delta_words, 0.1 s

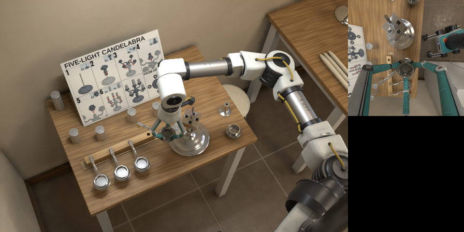R 29 1316 692, -2 100 4, -3 4 -100, 40, tips 0 -27 198, 22 13 198, -24 14 199. Base. Camera 1552, 3 86 50, 100 -4 0

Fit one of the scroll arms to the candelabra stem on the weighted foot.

R right 32 up 45 away 48 ccw 23 tipright 1 close 14t500520494i476486491m527483489 B500500500
